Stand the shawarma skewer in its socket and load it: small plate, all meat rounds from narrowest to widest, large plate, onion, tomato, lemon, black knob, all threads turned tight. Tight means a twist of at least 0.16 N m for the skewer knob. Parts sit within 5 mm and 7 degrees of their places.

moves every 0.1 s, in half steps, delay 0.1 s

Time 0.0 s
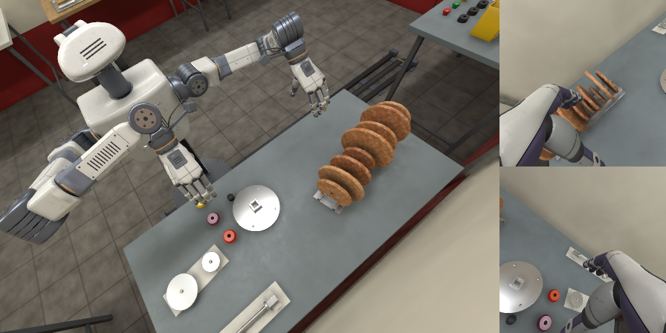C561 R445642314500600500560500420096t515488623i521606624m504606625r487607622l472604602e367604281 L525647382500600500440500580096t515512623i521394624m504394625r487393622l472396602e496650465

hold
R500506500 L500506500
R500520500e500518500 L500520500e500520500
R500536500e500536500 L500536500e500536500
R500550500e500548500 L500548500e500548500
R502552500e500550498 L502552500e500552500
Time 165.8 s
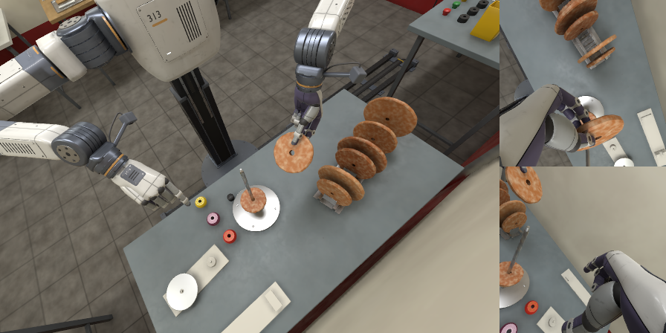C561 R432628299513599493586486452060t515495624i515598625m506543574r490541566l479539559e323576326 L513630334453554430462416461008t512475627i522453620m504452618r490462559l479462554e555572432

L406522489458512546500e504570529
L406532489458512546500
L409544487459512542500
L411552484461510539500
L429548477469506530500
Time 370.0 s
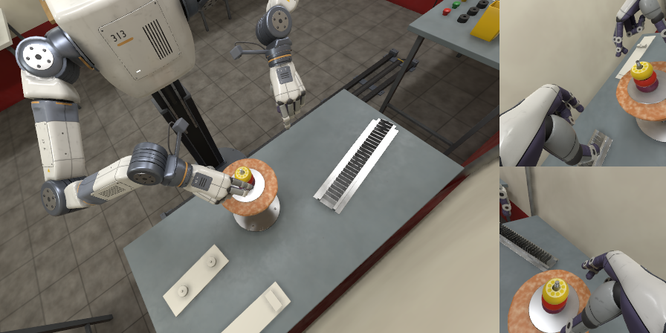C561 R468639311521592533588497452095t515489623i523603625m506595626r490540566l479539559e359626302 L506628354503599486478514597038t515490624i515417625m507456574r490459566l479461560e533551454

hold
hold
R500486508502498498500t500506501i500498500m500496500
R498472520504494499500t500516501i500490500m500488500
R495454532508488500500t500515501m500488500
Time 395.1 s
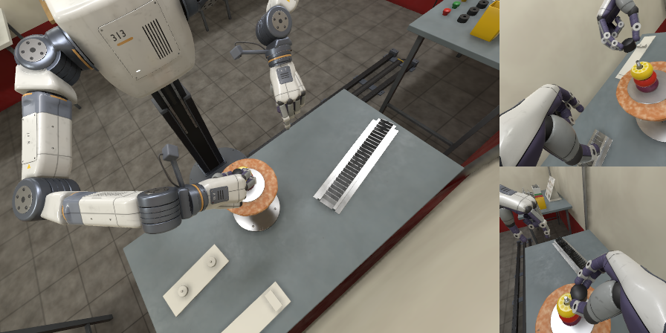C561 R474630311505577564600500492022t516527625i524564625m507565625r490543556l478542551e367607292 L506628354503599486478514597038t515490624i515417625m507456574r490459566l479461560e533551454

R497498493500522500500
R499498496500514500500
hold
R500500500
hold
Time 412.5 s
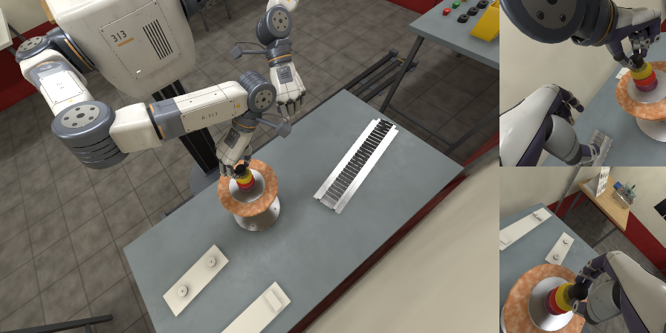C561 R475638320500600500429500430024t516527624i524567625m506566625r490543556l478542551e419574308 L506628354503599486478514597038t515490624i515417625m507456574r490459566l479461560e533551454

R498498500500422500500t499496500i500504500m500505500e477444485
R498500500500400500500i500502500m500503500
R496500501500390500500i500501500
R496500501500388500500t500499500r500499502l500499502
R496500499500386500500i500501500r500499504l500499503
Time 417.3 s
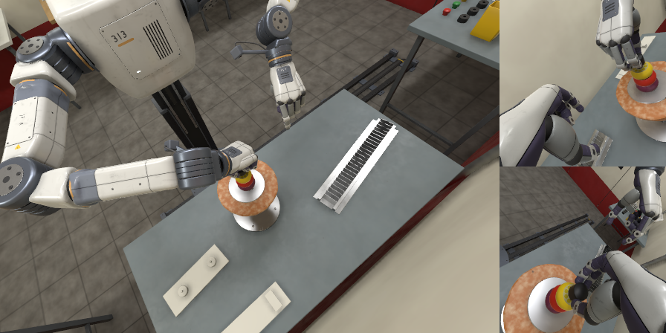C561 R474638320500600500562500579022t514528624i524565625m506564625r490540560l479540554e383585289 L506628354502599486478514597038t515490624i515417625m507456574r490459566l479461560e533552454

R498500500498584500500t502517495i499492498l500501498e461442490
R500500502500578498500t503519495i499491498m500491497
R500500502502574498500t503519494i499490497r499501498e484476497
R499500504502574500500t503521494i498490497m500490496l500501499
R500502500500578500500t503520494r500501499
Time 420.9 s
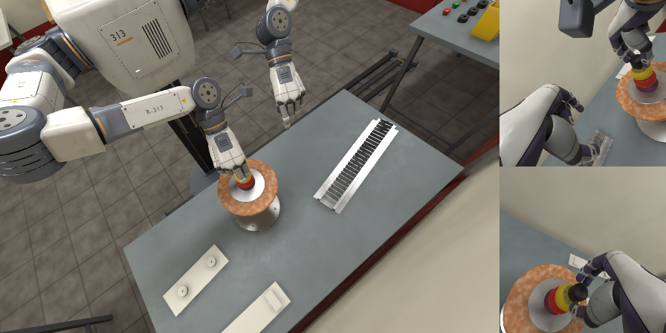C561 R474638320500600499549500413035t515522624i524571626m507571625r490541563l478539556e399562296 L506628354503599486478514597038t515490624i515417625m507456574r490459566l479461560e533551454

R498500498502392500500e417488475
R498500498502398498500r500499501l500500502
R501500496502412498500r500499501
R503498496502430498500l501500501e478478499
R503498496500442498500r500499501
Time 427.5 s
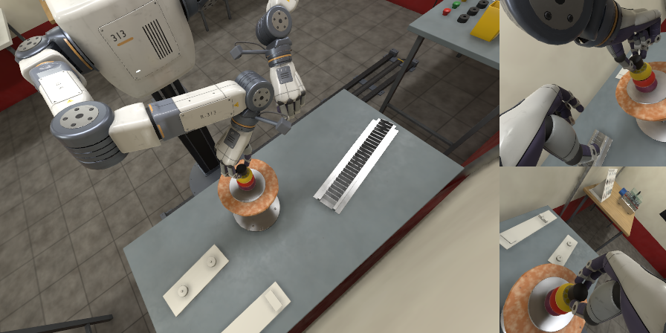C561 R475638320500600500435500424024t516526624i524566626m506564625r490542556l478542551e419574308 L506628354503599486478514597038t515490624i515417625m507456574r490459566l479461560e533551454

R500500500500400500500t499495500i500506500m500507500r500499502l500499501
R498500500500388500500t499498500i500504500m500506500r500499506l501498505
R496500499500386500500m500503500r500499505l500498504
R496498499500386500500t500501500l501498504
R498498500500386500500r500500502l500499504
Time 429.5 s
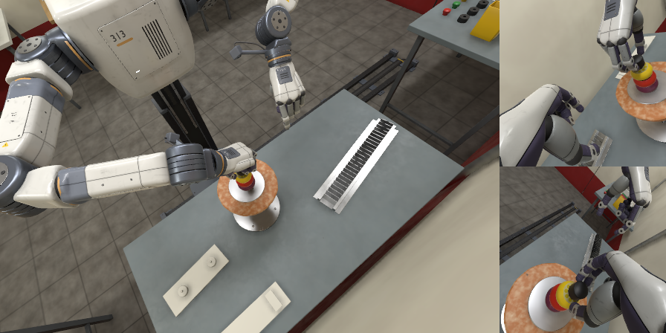C561 R474638320500600500564500577034t515522624i524571626m506572625r490540566l478539559e379581288 L506628354503599486478514597038t515490624i515417625m507456574r490459566l479461560e533551454

hold
R498500500500494500500
hold
hold
hold
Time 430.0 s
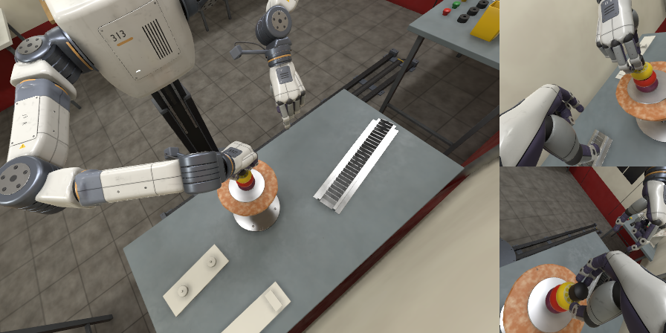C561 R474638320501600501545499589034t515522624i524571626m506572625r490540566l478539559e386586290 L506628354503599486478514597038t515490624i515417625m507456574r490459566l479461560e533551454

Rt500504500i500494500m500495500
hold
Rt500504500i500494500m500495500
Rt500504500i500499499m500495500
Rt500499500m500495500
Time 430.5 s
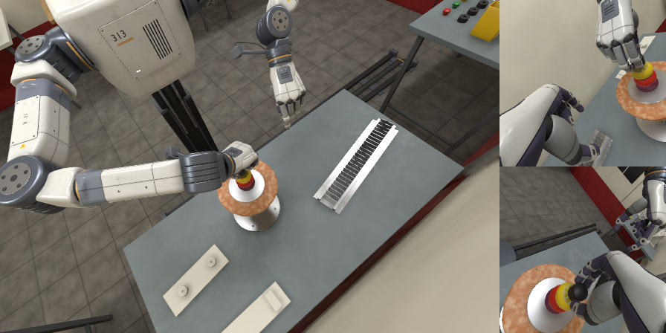C561 R474638320500600501546499589026t515526624i524566626m506566625r490540566l478539559e386586290 L506628354503599486478514597038t515490624i515417625m507456574r490459566l479461560e533551454

Rt500501500i499498500m501500500
Rt501509498i499493499m500497498r500500499l501500499
Rt502517496i499490498m500494497r500500497l501500497
R500500500500508500500
R500500500500522500500t501516496i498490498m500493498r500500497l501500497
R498500500498544500500r500500497l501500498
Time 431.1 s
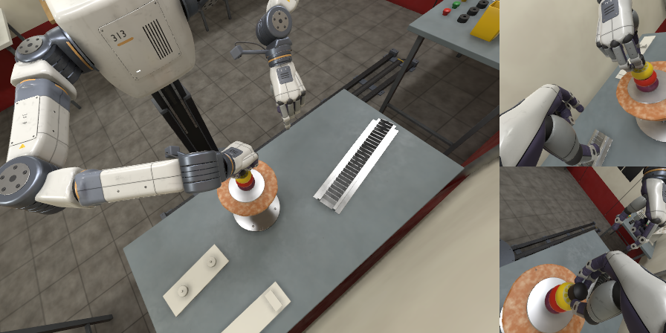C561 R474638320500600501549499587023t515527624i524565626m506565625r490540563l479539557e385586290 L506628354503599486478514597038t515490624i515417625m507456574r490459566l479461560e533551454

R498500498498566502500l500500498e456468487
R498502500500582500500t504518495i498490497m500492497r500500497l500500498e456444487
R500502500500582500500t504517495l500500498
R498500502500576500500r500501497l500501498
R500502502500572500500t504516495i499491497m499493497l500501498e486482497
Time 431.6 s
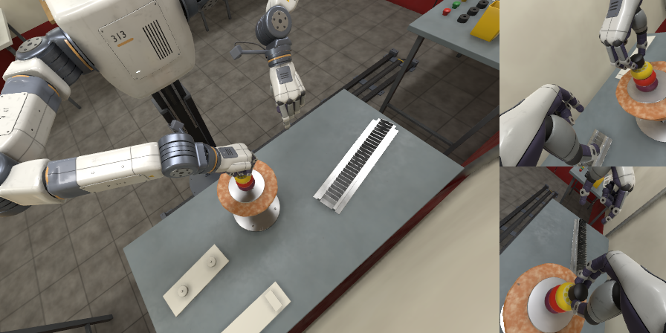C561 R474638320500600499590500543022t514527624i524564626m507564625r491540559l479539553e376576287 L506628354503599486478514597038t515490624i515417625m507456574r490459566l479461560e532551454

R500502502502574500500r499501498
R500502500502576500500t504517495r499501499l500501499
R500500500500578500500i498490497r499501499
R502500500498588500500t504518495r500501499l500501499
R504500501498602500500t504520494i498489496m500492497r500501499
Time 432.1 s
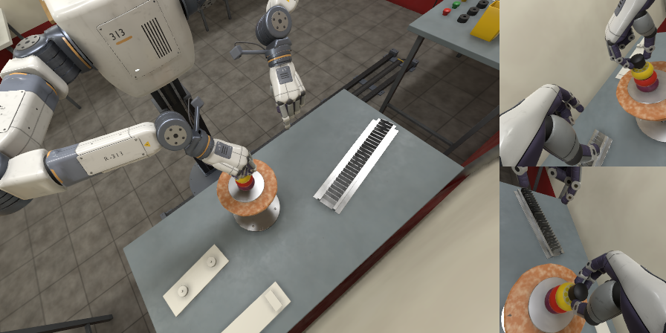C561 R474638320500600500598500479022t514527624i524564626m506564625r490542557l478541551e376574287 L506628354503599486478514597038t515490624i515417625m507456574r490459566l479461560e533551453

R504500501500610500500t505523493i498487496m500491497r500501499e581516521
R504500501500612500500
R502500500500614502500e600518539
R502500502500616502500e602516548
R502502502500616502500e598482551
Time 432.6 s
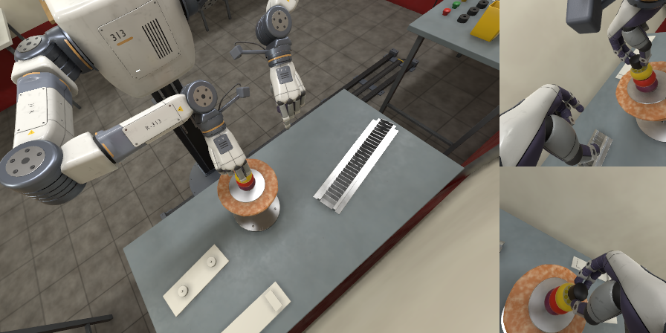C561 R474638320501600500537500407021t515528624i524564625m506564625r490543556l478541551e396579293 L506628354503599486478514597038t515490624i515417625m507456574r490459566l479461560e533551454

R502502502500616502500e592448558
R502500500499616504500e585434563
R504500501502616502500e565474552
R502500498502598500500e542522533
R500500498502564500500
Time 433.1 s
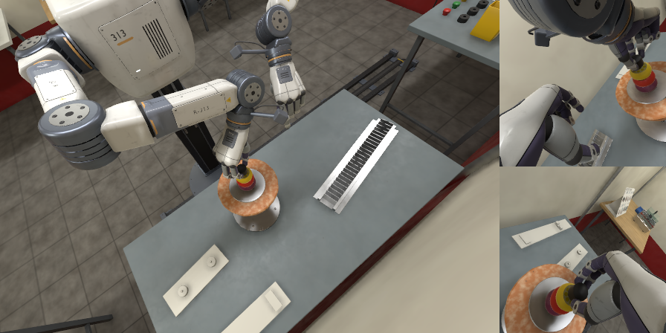C561 R475639320500600499440500420021t515528624i525564626m506564625r490543556l478541551e417571306 L506628354503599486478514597038t515490624i515417625m507456574r490459566l479461560e533551454

R498500498502534502500
R500500502e509498508
R502500502500504500500t504515496i498490497m500494498
hold
hold
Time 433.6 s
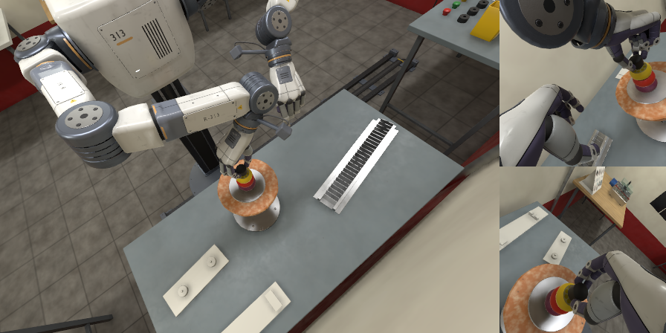C561 R475639320500600499424499435022t515527624i524564626m506564625r490543556l478541551e420575309 L506628354503599486478514597038t515490624i515417625m507456574r490459566l479461560e533551454

hold
R500500500500494500500t502510498i499494499m500497499
R500500500500486500500t500502500i500499500m500499500
R500500500500470500500t500498500i500502500m500502500
R500500500500450500500t500497500i500504500m500504500e484464489
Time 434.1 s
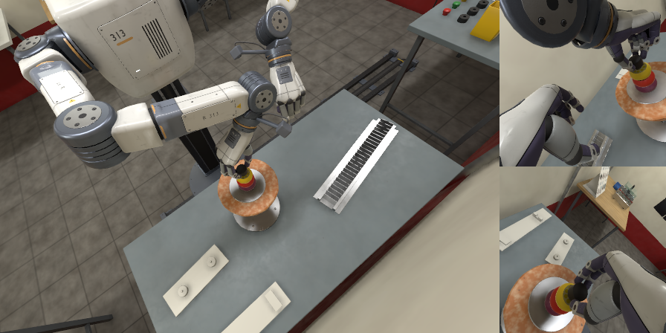C561 R475638320500600499429499430024t515526625i525565626m506564625r490543556l478541551e420575309 L506628354503599486478514597038t515490624i515417625m507456574r490459566l479461560e533551454

R498502500500424500500t500495500i500506500m500507500r500499501l500499501e473444482
R498500500500400500500i499505500m500506500r500497503l501498503
R498500502502388500500t500498500r500498506l501498505
R498498502502386500500i499500500m500501500r500499504
R496500499500386500500t500501500r500500503
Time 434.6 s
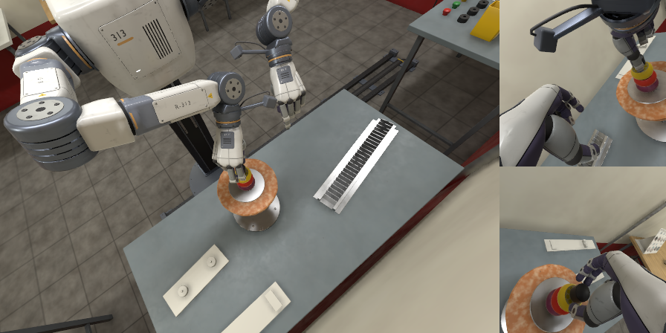C561 R475639320500600500499500400035t515521625i524572626m506572625r490540560l479539555e412565303 L506628354502599486478514597038t515490624i515417625m507456574r490459566l479461560e533551454

R498500498500384500500r500501504l500500503e408480452
R498500498500386500500i500500499l500500504
R498498500500386498500l500500503e405490464
R498500500502392498500r500500502
R498500498502398500500e436484485
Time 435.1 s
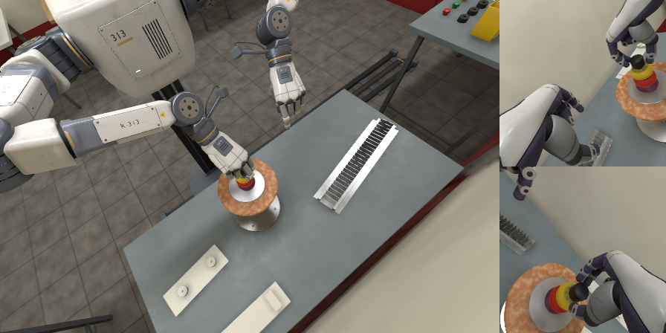C561 R474639321500600499585500448034t515522625i524571625m506572625r490541565l478539559e389561292 L506628354503599486478514597038t515490624i515417625m507456574r490459566l479461560e533551454

R501500496502414500500r500499501
R503498495500430498500
R505500497500442498500
R503500496502446498500
R503500496500444500500e488546487
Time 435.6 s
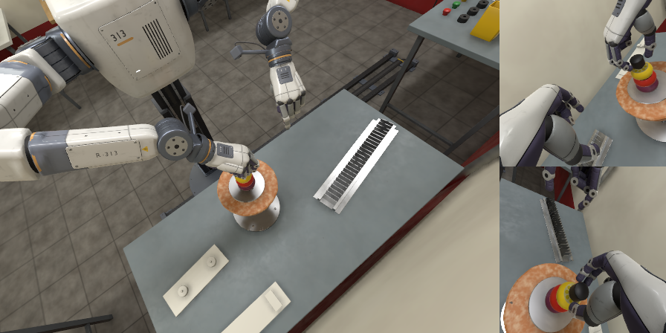C561 R474639320500600500599500513034t515522625i524571625m506572625r490540566l478539559e379556291 L506628354503599486478514597038t515490624i515417625m507456574r490459566l479461560e533551454

R503498496500440500500e482590480
R498502498500438500500e489604485
R498502498500434498500e501604494 Le499504504
R500500500500420500500e527602506
R502498500500408500500
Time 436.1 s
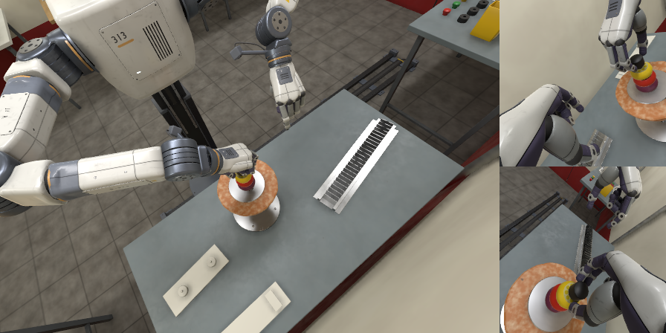C561 R474639320500600500577500563034t515522625i524571625m506572625r490540566l478539559e377576288 L506628354503599486478514597038t515490624i515417625m507456574r490459566l479461560e532552454

R502502502500430500500
R502500500500468500500
hold
hold
hold
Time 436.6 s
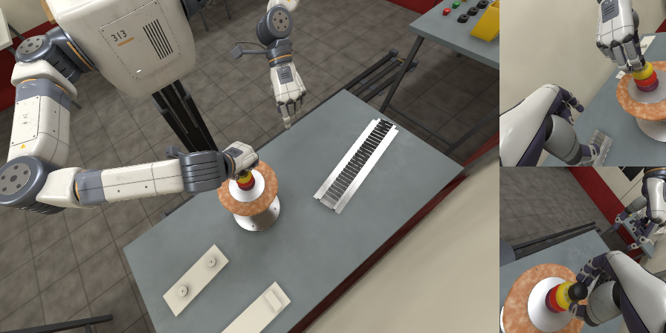C561 R474638320500600501547500588034t515522625i524571625m506572625r490540566l478539559e385586290 L506628354503599486478514597038t515490624i515417625m507456574r490459566l479461560e533551454

hold
Rt500506500i500496500m500495500
hold
Rt500506500m500495500
Rt500505500i500501500m500495500
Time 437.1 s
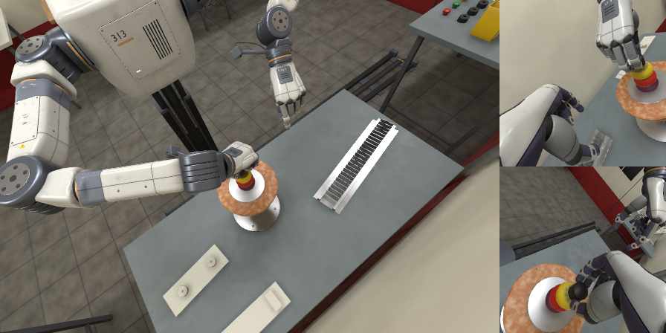C561 R474638320500600500547500588026t515527625i524569625m506567625r490540566l478539559e385586290 L506628354503599486478514597038t515490624i515417625m507456574r490459566l479461560e533551454

R500500500t500500499m500495500
Rt500507498i500496500m500497499r500500499
Rt501515496i499493499m500494497r500500497l501500497
Rt501512497i499495499m500496497
R500500500500506500500t501512497i499495499m500495498r500500497
R500500500500520500500t501514496i499494498m500493497r500500497l501501498
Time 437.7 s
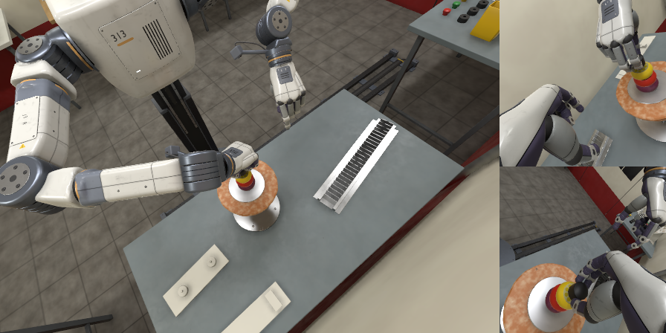C561 R474639320500600500547500588023t515529624i524568625m506566625r490540564l479539557e385586290 L506628354503599486478514597038t515490624i515417625m507456574r490459566l479461560e533551454

R498500500500540500500t501515495i499493498l501501498
R498500500500564500500t502515496r500500497l500500498e456468487
R498500500498578500500r500500497l500500498
R498500500498580500500l500500498e467442491
R500500502500578500500
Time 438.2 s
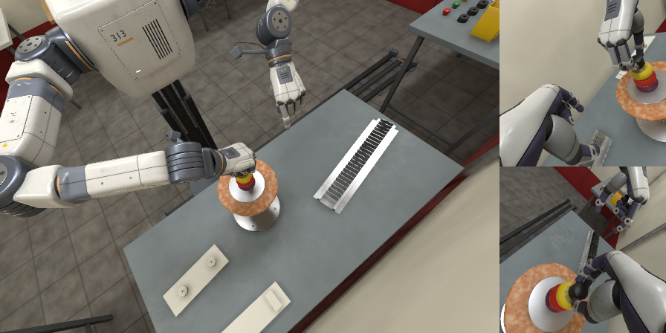C561 R474639320500600500579500561022t515529624i523568625m506566625r490540560l479540554e378580288 L506628354503599486478514597038t515490624i515417625m507456574r490459566l479461560e533551454

R500500502502574500500r500501498l500501498e486466497
R499500504502574500500e494496499
R500500502500578500500
R502500500500578500500t502517495i499492498m500492497r499501499l500501499
R502500500500588500500t503519494i499491498m500491497
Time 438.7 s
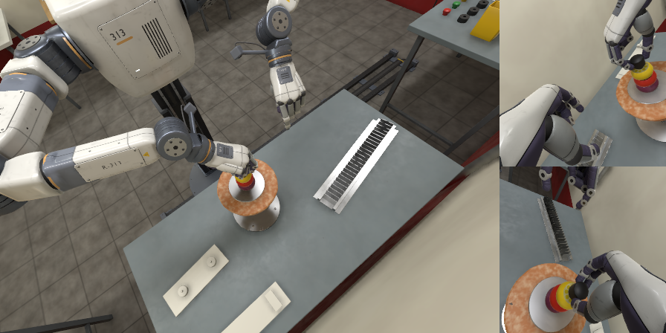C561 R474639320500600500600500499022t515529624i523568625m506566625r491541557l479541551e375574287 L506628354503599486478514597038t515490624i515417625m507456574r490459566l479461560e533551454

R504500501500600500500t503521493i499490498m499489496r499502499
R504500501498610500500e583512521
R504500501498614500500i499490497
R504500501498616502500m500490496e602518540
R502500500500616502500e600522547
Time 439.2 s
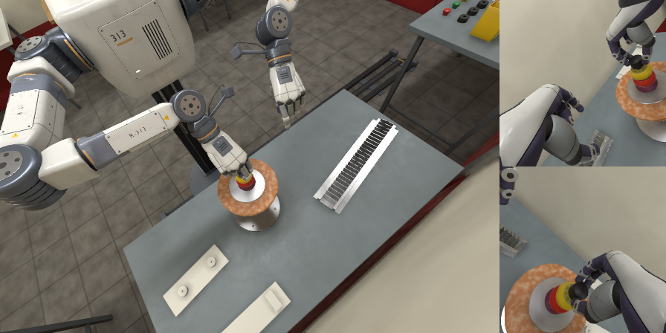C561 R474639320501600500563499422022t515530624i524567625m505565625r490543556l478542551e391578291 L506628354503599486478514597038t515490624i515417625m507456574r490459566l479461560e533551454

R502500500500616502500e596488550
R500500500502616502500e590452557
R500500500499616504500e582430560
R502500500500616502500e568464555
R502498500500598502500e544520536
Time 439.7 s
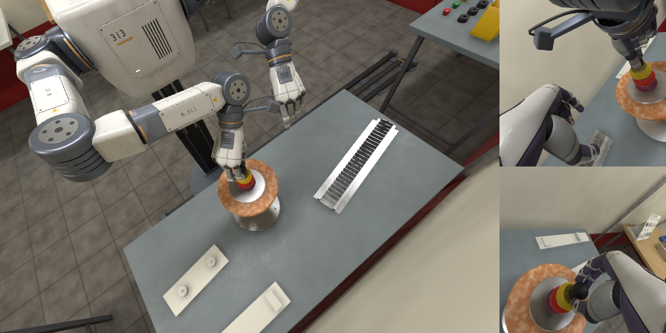C561 R474639320501600500466500406021t515530624i524567625m506565625r490543556l478542551e414572304 L506628354503599486478514597038t515490624i515417625m507456574r490459566l479461560e533551454

R500500500502566502500
R498500498502532500500
R498500500500512500500
hold
hold
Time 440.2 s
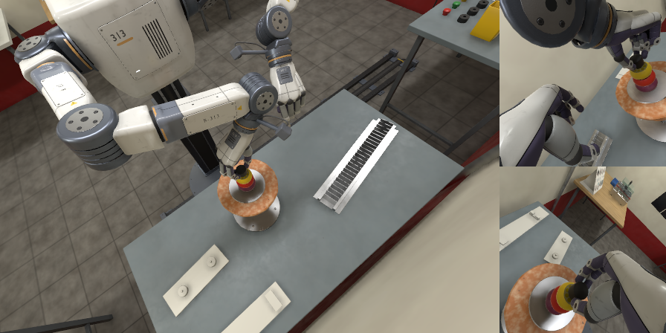C561 R475639320500600500424500435021t515530624i524567625m506565625r490543556l478542551e420576309 L506628354503599486478514597038t515490624i515417625m507456574r490459566l479461560e533551454

hold
hold
R500500498502494500500t502514496i499494499m500494498
R500500498502488500500t501503500i500498500m500498500
R500500500500470500500t500498500i500501500m500502500e493480494
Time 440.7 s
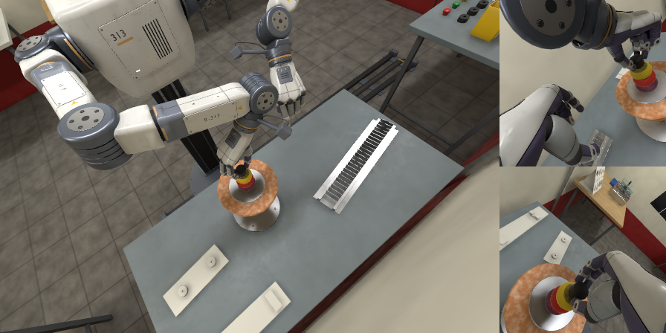C561 R475639320500600500425499434022t515530624i524567625m506565625r490543556l478542551e420576309 L506628354503599486478514597038t515490624i515417625m507456574r490459566l479461560e533551454

R500500500500450500500t499496500i500503500m500504500e488458491
R500500500500422500500t499496500i500504500m500505500e477440485
R498500500500400500500i500503500m500503500
R496500501500388500500t500497500i500500499r500499502l500499501
R496500501500386500500i500499500r500500503l500498504
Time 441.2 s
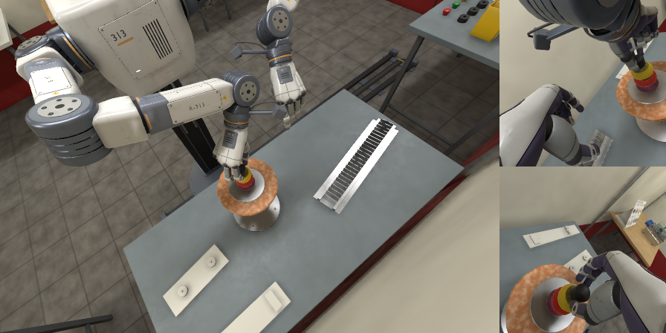C561 R475639320500600500469499405031t515525625i524571625m506570625r490543556l478542551e415566305 L506628354502599486478514597038t515490624i515417625m507456574r490459566l479461560e533551454

R498498500500388500500m500501500r500499503l500499503
R498498500502386500500i499500501m501501500r500498507l501499506
R498500498502386500500i499501500e401486455
R498500498500386498500l501499504
R500500498500394498500r500500502e416490472
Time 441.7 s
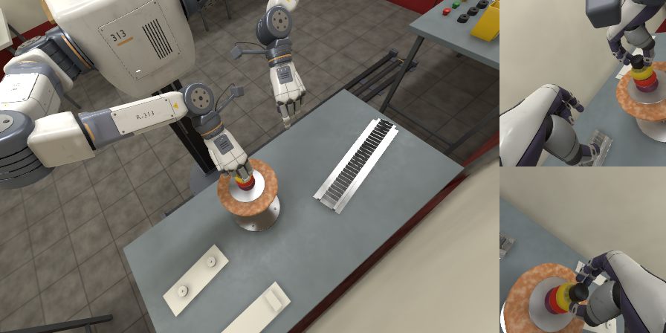C561 R474639320499600500566500425033t515523624i524571625m506571625r490540563l478539557e394561294 L506628354502599486478514597038t515490624i515417625m507456574r490459566l479461560e533551454

R500500498502398500500l500500501
R501500496502412500500r500500501l500500501e457476493
R503500496502430498500
R503500496502442498500
R503498496500446498500
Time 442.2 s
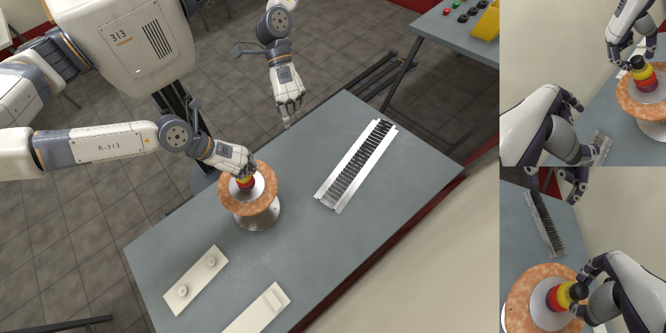C561 R474639320500600500600500499034t515523624i523572625m507571625r490540566l478539559e380557291 L506628354503599486478514597038t515490624i515417625m507456574r490459566l479461560e533551454

R503498496500444498500e486548487
R502500498500440500500e482590480
R498502498500438500500e489612483
R498500498500436500500e503602495
R500502498500422500500
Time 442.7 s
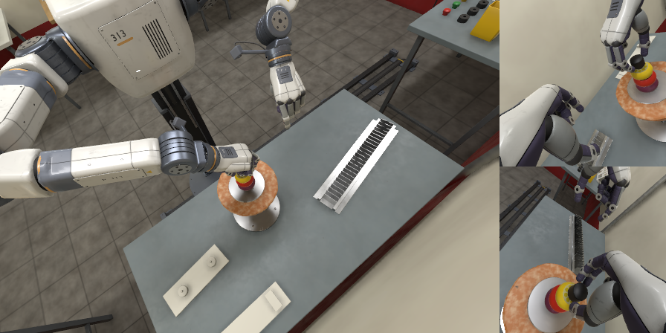C561 R474639320500600500588500547034t515523624i523572625m507571625r490540566l478539559e377570288 L506628354503599486478514597038t515490624i515417625m507456574r490459566l479461560e533551454

R502500500500412500500
R504498503500436498500
R502500502
R498500500500494500500
hold
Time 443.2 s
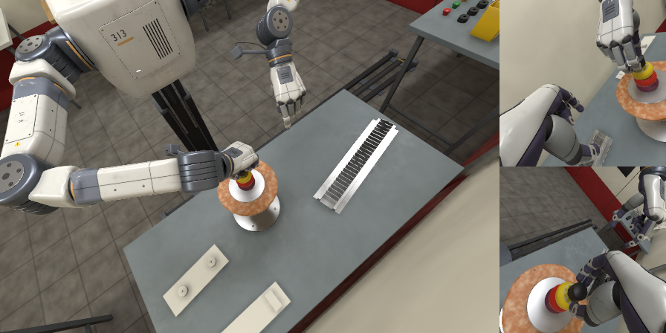C561 R475639320501600501551499586034t515523624i523572625m507571625r490540566l478539559e384583289 L507628354502599486478514597038t515490624i515417625m507456574r490459566l479461560e533551454

hold
Rt500505500i500496500m500495500
R502502500
Rt500505500i500496500m500495500
Rt500505500i500496500m500495500
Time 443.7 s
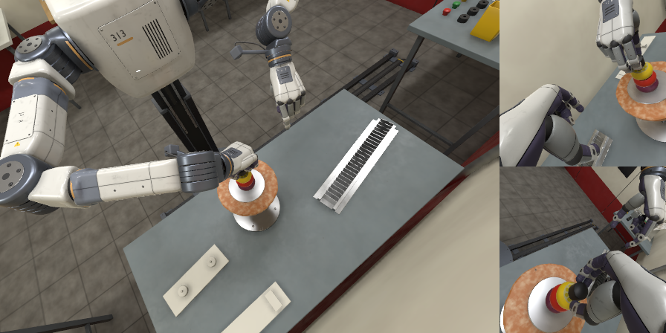C561 R474639320500600501551499586027t515526624i523569625m507568625r490540566l478539559e384583289 L506628354503599486478514597038t515490624i515417625m507456574r490459566l479461560e533551454

Rt500499500i500498500m499500500
Rt500508498i500497499m500497498l501500499
Rt501517495i499494498m500493497r500500497l501500497
Rt502524492i499490497m500489496
R500500500500506500500r500500497
R500500500498520500500i498489497m499489496r500500497l501501497
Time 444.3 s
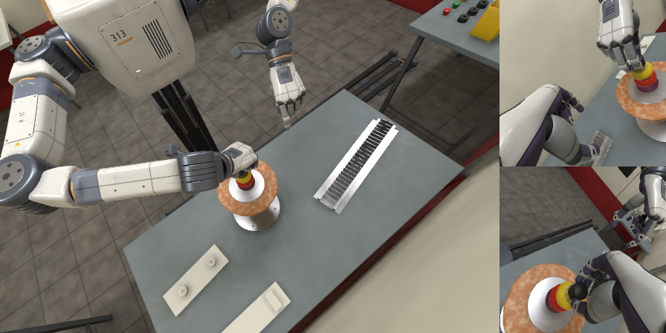C561 R474639320500600501551499586022t515529624i524567625m507566625r490540563l479539557e384583290 L506628354503599486478514597038t515490624i515417625m507456574r490459566l479461560e533551454

R500500500498540500500e469482492
R498500500500564500500t503521493r500500497e464454488
R498500500500578500500r500501497l500500498
R498500502500578500500
R500500502500572500500
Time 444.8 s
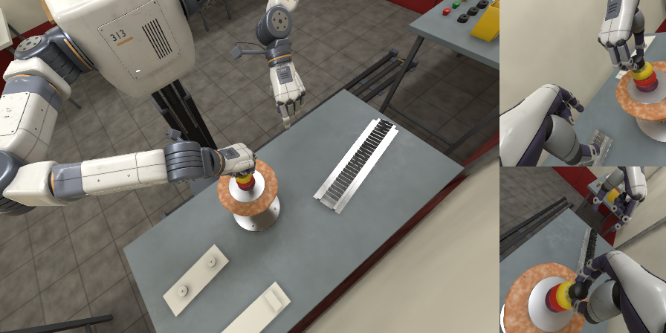C561 R474639319500600500581500558022t514529624i523567625m506565625r490540560l479540554e378576288 L506628354503599486478514597038t515490624i515417625m507456574r490459566l479461560e533551454

R500500502502568500500r500501498l500501498
R499500504502568500500e498494500
R502500502500576500500e501536496
R502500500500584500500r500501499l500501499
R502500500500592500500
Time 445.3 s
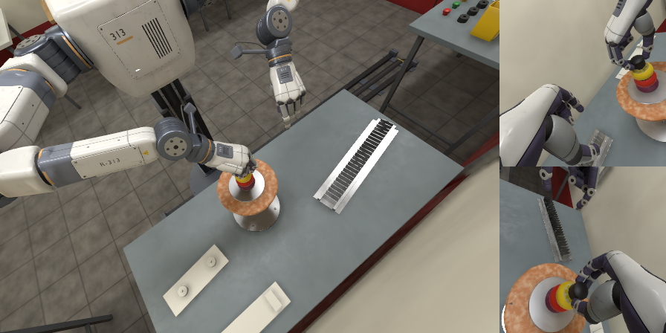C561 R474639320500600500600500499022t515529624i523567625m506565625r490541557l478541551e376570288 L506628354503599486478514597038t515490624i515417625m507456574r490459566l479461560e533551453

R502500500500604500500e564520515
R504500501498614502500
R504500501498616502500e601514533
R504500501500616502500
R502500500500618502500e599520547
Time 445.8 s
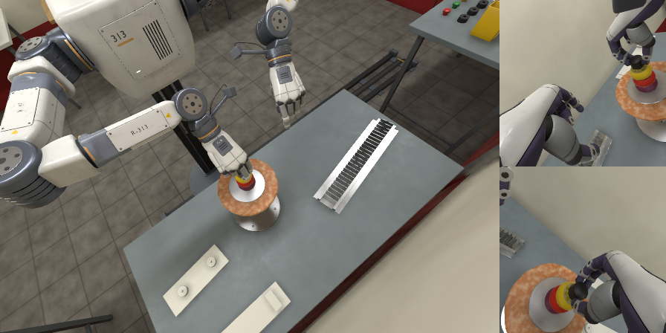C561 R474639320501600500560500420022t514529624i523567625m506565625r490542556l478542551e392576292 L506628354503599486478514597038t515490624i515417625m507456574r490459566l479461560e533551454

R502500500500618502500e595492552 Le500504500
R502500500500616502500e592456560
R502500500499616504500e579438561
R502500500502616502500
R500500500502598502500e537532530
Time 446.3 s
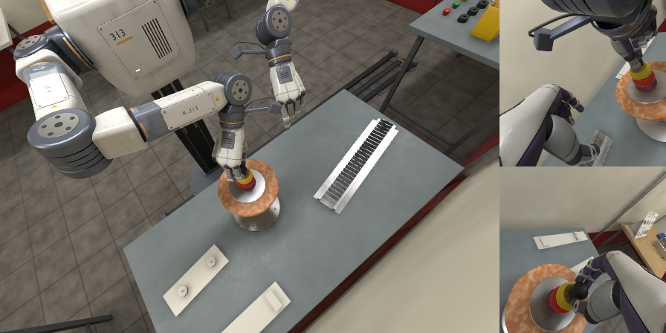C561 R475639320501600499463500407022t514529624i523567625m506565625r490542556l478542551e415571305 L506628354503599486478514597038t515490624i515417625m507456574r490459566l479461560e533551453

R498500500502560502500
R498500500500526502500
hold
hold
hold
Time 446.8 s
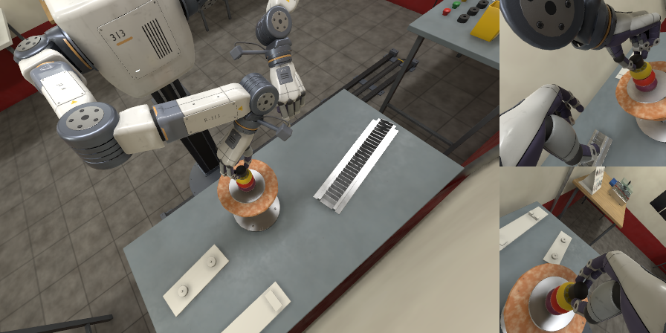C561 R475639320499600499424499435022t514529624i523567625m506565625r490542556l478542551e420576309 L506628354503599486478514597038t515490624i515417625m507456574r490459566l479461560e533551454

hold
hold
R500500500500494498500t503515496i499492498m500493498r500501500
R500500500500488498500t501504499i500498499m500498499r500501500
R500500500500470500500t500499500i500501500m500501500r500499500
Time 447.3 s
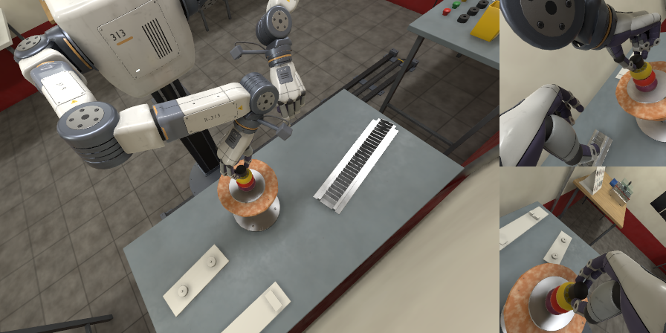C561 R475639320500600500425499434022t515529624i523567625m506565625r490542556l478542551e420575309 L506628354503599486478514597038t515490624i515417625m507456574r490459566l479461560e533551454

R500500500500450500500t499497500i500503500m500504500r500499500e489466492
R500500500500422500500t499496500i500504500m500505500e477440485
R498500500500402500500
R496500499500388500500t500497500i500501500r500500502l500499501
R496500499502386500500t500498500i500499500r500498503l501497503
